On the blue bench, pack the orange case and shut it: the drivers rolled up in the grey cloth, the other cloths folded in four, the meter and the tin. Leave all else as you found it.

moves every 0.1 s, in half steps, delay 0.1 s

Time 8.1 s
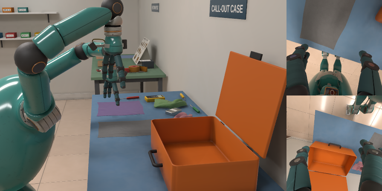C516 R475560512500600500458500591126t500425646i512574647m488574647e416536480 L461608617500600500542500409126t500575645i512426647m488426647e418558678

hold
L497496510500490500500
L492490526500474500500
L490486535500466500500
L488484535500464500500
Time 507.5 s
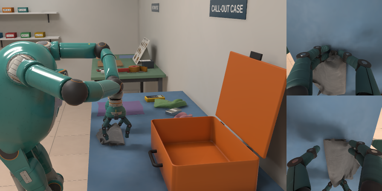C516 R468644590500600500401500486075t500454646i512545647m488545647e437573522 L461651637500600501600500500022t500518644i512479645m488479645e441560702

hold
Lt500501501
Li500499501
hold
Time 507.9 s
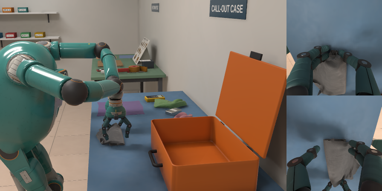C516 R468644590500600500401500486075t500454646i512545647m488545647e437573522 L461651637500600501600500500023t500520645i512480646m488480646e441560702

hold
L500502500
hold
hold
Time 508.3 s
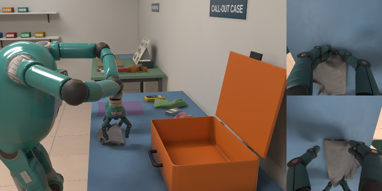C516 R468644590500600500401500486075t500454646i512545647m488545647e437573522 L461651637500600501600500500023t500519645i512479646m488479646e441560702

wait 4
Lt500499500i500501500m500501500
Lt500494498i500505499m500505499
Lt500487495i500510497m500510497
Lt500483493i500514496m500514496
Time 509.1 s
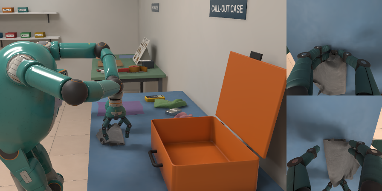C516 R468644590500600500401500486075t500454646i512545647m488545647e437573522 L461651637500600501600500500018t500516644i512481646m488482646e441560702

Lt500486494i500512496m500512496
Lt500491497i500509498m500509498
Lt500494499i500506499m500508498
L500502500t500494499
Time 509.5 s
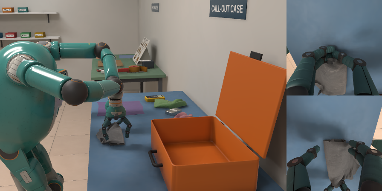C516 R468644590500600500401500486075t500454646i512545647m488545647e437573522 L461651637500600501600500500000t500503640i512494643m488491644e441560702

Lt500493497i500505498m500509497
L500504500t500492497i500506498m500510497
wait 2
Lt500491496i500506498m500511496
hold
L500502500i500507498
Lt500490495i500507497m500512495
hold
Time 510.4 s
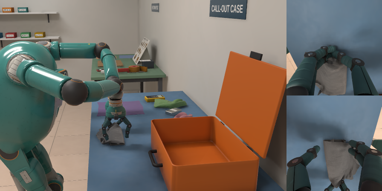C516 R468644590500600500401500486075t500454646i512545647m488545647e437573522 L461651637500600500600500500000t500502641i512496644m488491645e441560702

L500500500
hold
L500502502i500507497
hold
hold
L500502500
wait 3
R500506500500498500500
R500512498500496500500
R500516498500494500500
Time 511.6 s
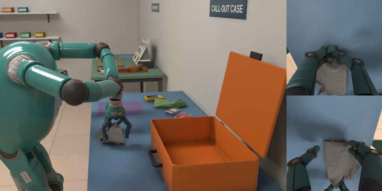C516 R468645590500600500401500485075t500454646i512545647m488545647e437573522 L461651637500600501600500500000t500502641i512496644m488491645e441560702

R500516500500494500500
R500514500500496500500
R500514498500496500500
R500514498500494500500
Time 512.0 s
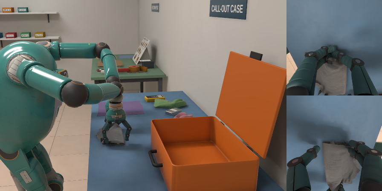C516 R468648589500600500402500482075t500454646i512545647m488545647e437575522 L461651637500600501600500500000t500502641i512496644m488491645e441560702

R500512500500494500500
R500508500
hold
hold
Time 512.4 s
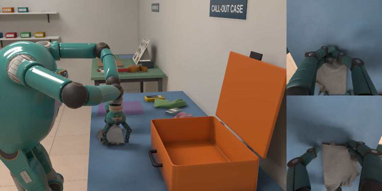C516 R468650589500600500402500478075t500454646i512545647m488545647e437576522 L461651637500600501600500500000t500502641i512496644m488491645e441560702

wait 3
R500502500
hold
R500502500
R500502500
hold
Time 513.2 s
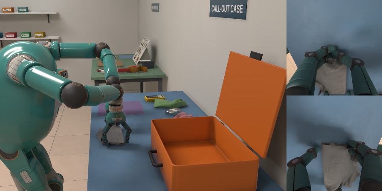C516 R468650589500600500402500478075t500454646i512545647m488545647e437576522 L461651637500600501600500500000t500502641i512496644m488491645e441560702

R500502500
hold
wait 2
Rt500505500i500495500m500495500
hold
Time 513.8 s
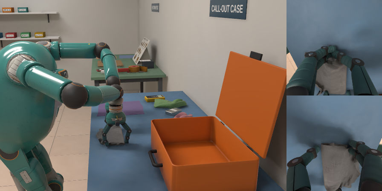C516 R467651589500600500402500478075t500454646i512545647m488545647e437576522 L461651637500600501600500500000t500502641i512496644m488491645e441560702

hold
Rt500504500i500495500m500495500
Rt500505500i500495500m500495500
R500502500i500495500m500495500
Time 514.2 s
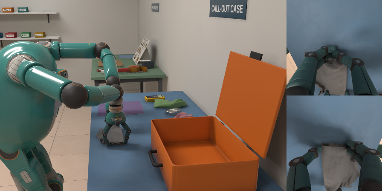C516 R467651589500600500402500478063t500459646i512540647m488539647e437576522 L461651637500600501600500500000t500502641i512496644m488491645e441560702

Rt500505500i500495500m500495500
Rt500505500i500495500m500495500
Rt500505500i500495500m500495500
Rt500505500i500495500m500495500
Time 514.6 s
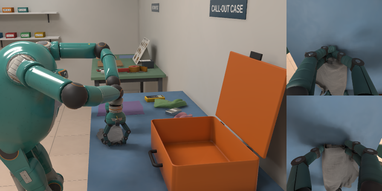C516 R467651589500600500402500478052t500465646i512534647m488534647e437576522 L461651637500600501600500500000t500502641i512496644m488491645e441560702

Rt500505500i500495500m500495500
Rt500506500i500495500m500495500
Rt500506500i500494500m500495500
Rt500506500i500494500m500495500
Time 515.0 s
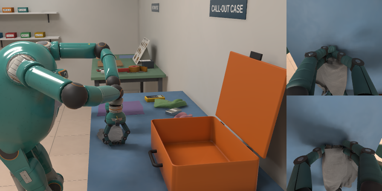C516 R467651589500600500402500478041t500471646i512528647m488530647e437576522 L461651637500600501600500500000t500502641i512496644m488491645e441560702

Rt500506500i500494500m500495500
Rt500506500i500494500m500495500
Rt500506500i500494500m500495500
Rt500506500i500494500m500495500
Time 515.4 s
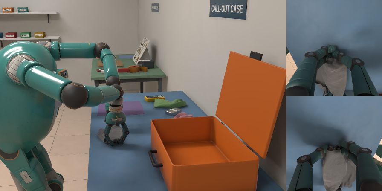C516 R467651589500600500402500478027t500478646i512521647m488524646e437576522 L461651637500600501600500500000t500502641i512496644m488491645e441560702

R500502500t500506500i500494500m500495500
Rt500506500i500494500m500495500
Rt500506500i500494500
Rt500506500i500494500m500496501
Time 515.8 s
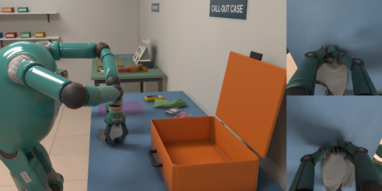C516 R467651589500600500402500478014t500485646i512515647m488519646e437577522 L461651637500600501600500500000t500502641i512496644m488491645e441560702

Rt500506500i500494500m500496501
Rt500506499i500494499m500495500
Rt500506500i500494500m500495500
Rt500506500i500494500m500495500
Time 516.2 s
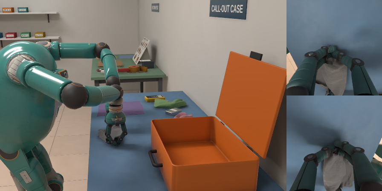C516 R467651589500600500402500478002t500492646i512508647m488514647e437576522 L461651637500600500600500500000t500502641i512496644m488491645e441560702

R502500500t500505500i500495500m500495500
Ri500494499m500495500
R500502500t500504499i500495499m500494500
R500502500m500494500
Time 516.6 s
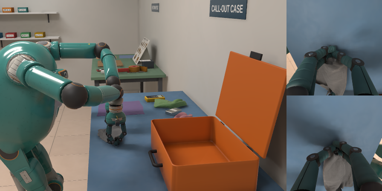C516 R467651589500600500402500478000t500495646i512504648m488510647e437576522 L461651637500600501600500500000t500502641i512496644m488491645e441560702

Rm500493499
Rt500509496i500493497m500494497
R502502500t500517492i500487494m500488495
Rt500523487i500482491m500483492
R500500500i500483491m500483492
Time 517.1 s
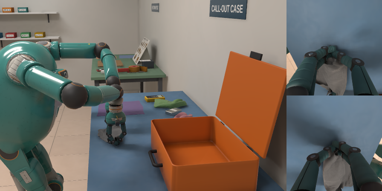C516 R467651589500600500402500478000t500496647i512502647m488509647e437576522 L461651637500600500600500500000t500502641i512496644m488491645e441560702

hold
hold
hold
R500502498
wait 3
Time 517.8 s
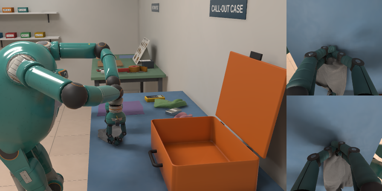C516 R467651589500600500402500478000t500497646i512501647m488509647e437576522 L461651637500600500600500500000t500502641i512496644m488491645e441560702

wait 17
R500500500
hold
hold
hold
hold
hold
hold
R500498500 L500498500
R500494502 L500494500
R502490502 L500490500
R500490500 L500490498
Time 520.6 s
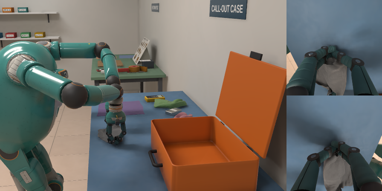C516 R467650589500600500402500478000t500497646i512501647m488509647e437576522 L461650637500600501600500500000t500502641i512496644m488491645e441560702

R500492500 L502490498m500513495
R500492500 L502490498
R500490500 L500490500
R500490502 L500490500
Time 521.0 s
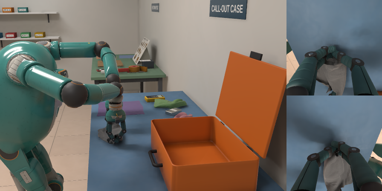C516 R467648589500600500402500478000t500497646i512501647m488509647e437575522 L461648637500600501600500500000t500503642i512496644m488492646e441559702

R500492502 L500490498t500489495i500508497
R500492502 L500492498
R500490500 L500492500i500508496
R500490500 L500492500t500489494m500514494
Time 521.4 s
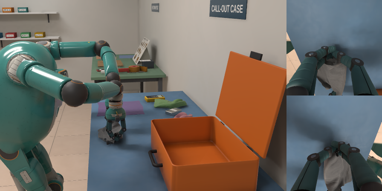C516 R467646589500600500402500478000t500497646i512501647m488509647e437574522 L461646637500600501600500500000t500502642i512496644m488491646e441558702

R500492500 L500492500i500509496
R500492500 L500492500
L500494500t500488494
hold
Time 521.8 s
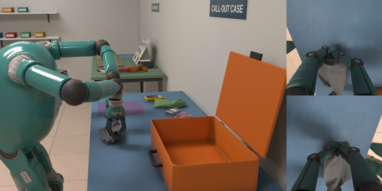C516 R468644590500600500402500478000t500497646i512501647m488509647e437573522 L461644637500600501600500500000t500502642i512497644m488491646e441556702

hold
Lm500515493
hold
hold
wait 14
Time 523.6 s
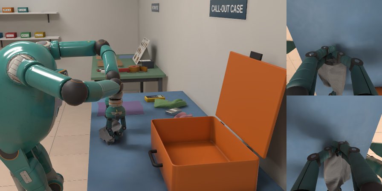C516 R467644590500600500402500478000t500497646i512501647m488509647e437573522 L461644637500600501600500500000t500502642i512497645m488491646e441556702

hold
hold
hold
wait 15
R500494500 L500494500
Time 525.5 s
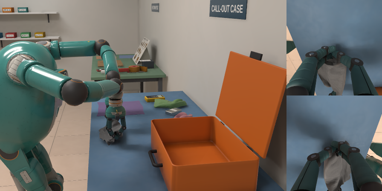C516 R467644590500600500402500478000t500497646i512501647m488509647e437573522 L461644637500600501600500500000t500502642i512497645m488491646e441556702

R500490500 L500490500
R500488500 L500488500
R500488500 L500488500
R500488500 L500488500
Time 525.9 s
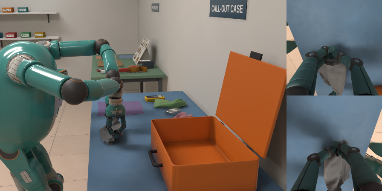C516 R467642589500600500402500478000t500497646i512501647m488509647e437572522 L461642637500600501600500500000t500502642i512497645m488491646e441555703

R500488500 L500488500
R500488500 L500488500
R500488500 L500488500
R500490500 L500488500
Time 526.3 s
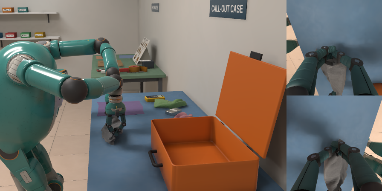C516 R467639589500600500402500478000t500497646i512501647m488509647e437571521 L461640637500600501600500500000t500502642i512497645m488491646e441554703

R500490500 L500488500
R500488500 L500490500
R500488502 L500490500
L500492500
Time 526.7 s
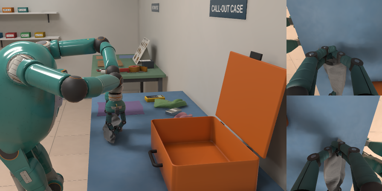C516 R467637589500600500402500479000t500497646i512501647m488509647e437570521 L461637637500600501600500500000t500502642i512497645m488491646e441552703

R500498500
hold
hold
hold
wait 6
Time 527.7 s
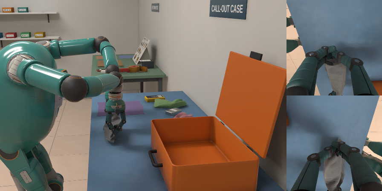C516 R467636590500600500402500478000t500497646i512501647m488509647e437570521 L461637637500600501600500500000t500502642i512497645m488491646e441552703

hold
hold
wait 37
R502484500 L502486500498500498500
R506470500500500498500 L506470500498502496500
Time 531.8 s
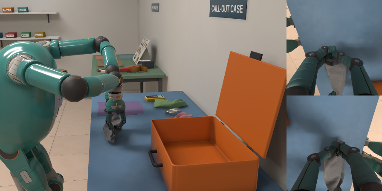C516 R467636590500600500402500478000t500497646i512501647m488509647e437570521 L461637637500600501600500500000t500502642i512497645m488491646e441552703

R508464502500500496500 L508462502500502496500
R506466500500500496500 L508466502500500496500
R508466500 L510466501
R508466500502500498500 L508466500500500498500
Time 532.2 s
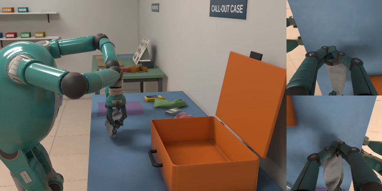C516 R469629590503600500402503478000t500497646i512501647m488509647e437566521 L463630637503600500600497499000t500502642i512497645m488491646e440548705

R508466500500500496500 L508464502500500496500
R510464503500500496500 L510464503500500496500
R516464503500500496500 L516466503500500496500
R522466501500500496500 L522466503500500496500
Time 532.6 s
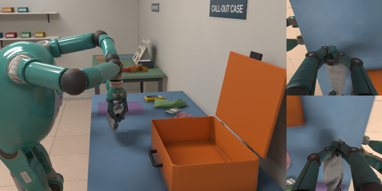C516 R471621590505600501403505478000t500497646i512501647m488509647e438563521 L465622637505600500600495499000t500502642i512497645m488491646e439543706

R524466503500500494500 L526466502500500494500
R526466504500500494500 L526466504502500494500
R526466504500500494500 L526466504502500494500
R524466503502500496500 L524466503500500494500
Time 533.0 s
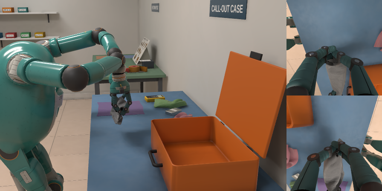C516 R476614591509600501403509478000t500497646i512501647m488509647e439560522 L470615638509600501600491499000t500502642i512497645m488491646e438540706

R526466504502500496500 L524466503500500494500
R526466504500500494500 L526466504
R524466503500500494500 L526466504500500496500
R526466504500500494500 L526466504500500494500
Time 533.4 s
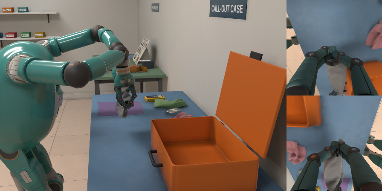C516 R482606591512599502403513478000t500497646i512501647m488509647e440557524 L476607639513599501599487499000t500502642i512497645m488491646e437536705

R526466504500500494500 L526466506500500494500
R524468503500500494500 L524468503502500494500
R514482503 L514480501
R504494500 L504492500500500498500
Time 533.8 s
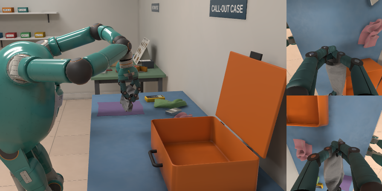C516 R488599592517599502404517479000t500497646i512501647m488509647e442555526 L481600640517599502599483499000t500502642i512497645m488491646e437533704

hold
L500500500
hold
R500500500
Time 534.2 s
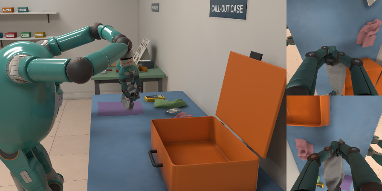C516 R488598592517599502404517478000t500497646i512501647m488509647e442554527 L482599640518598502598482499000t500502642i512497645m488491646e437533704

hold
B500499500
hold
B501498500
B501498500
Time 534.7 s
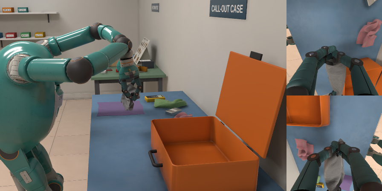C516 R488598592517599502404517479000t500497646i512501647m488509647e442554527 L482599639518598502598482499000t500502642i512497645m488491646e437533704

B501497500
B501497500
B501497500
B501497500
